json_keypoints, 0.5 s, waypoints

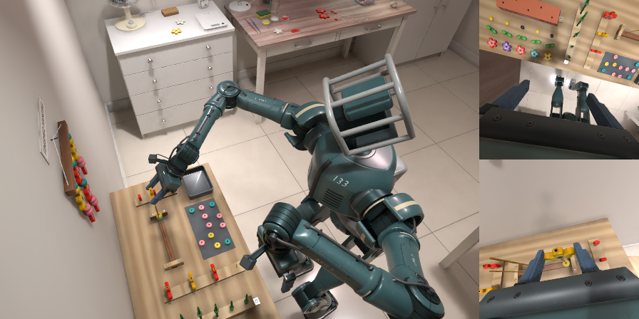R 634 -259 184, 71 0 -70, -2 -100 -2, 55. L 416 206 369, 0 0 -100, 0 -100 0, 110. Base. Camera 633 484 1165, -27 -59 -76, -91 40 0
{"right": {"points": [549.1, -259.3, 268.0, 635.0, -221.6, 184.2, 633.8, -297.1, 183.0]}, "left": {"points": [416.1, 206.2, 488.5, 416.0, 141.4, 368.5, 415.7, 271.4, 368.6]}, "base": [0.0, 0.0, 0.000]}

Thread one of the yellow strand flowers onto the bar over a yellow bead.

{"right": {"points": [549.3, -259.1, 244.9, 635.0, -226.7, 160.9, 633.9, -291.9, 159.9]}, "left": {"points": [416.2, 206.2, 488.4, 416.1, 141.4, 368.3, 415.9, 271.4, 368.5]}, "base": [-0.2, 0.1, 0.000]}
